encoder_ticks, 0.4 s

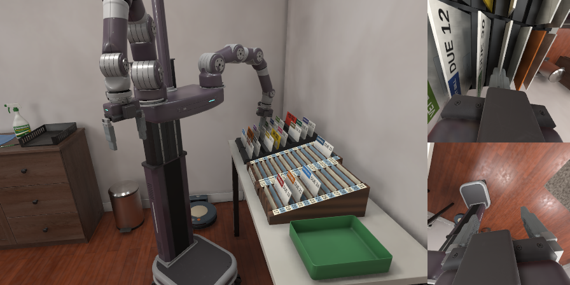R joints 55 2 25 125 0 27 -55, 214 -404 395, 0 0 -100, 0 -100 0, 94. L joints 83 76 10 67 -11 35 -120, 90 623 126, -13 -13 -98, -71 -68 18, 2. Torso joints 957. Base. Camera 910 -799 671, -61 70 -37, 77 64 -5
2669,2075,2336,3474,2049,2352,1426,94,2990,2916,2163,2813,1924,2449,686,2,957,0,0,2048

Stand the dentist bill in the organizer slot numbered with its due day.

2670,2075,2336,3474,2050,2352,1425,94,2988,2886,2163,2833,1927,2458,684,0,957,0,0,2048
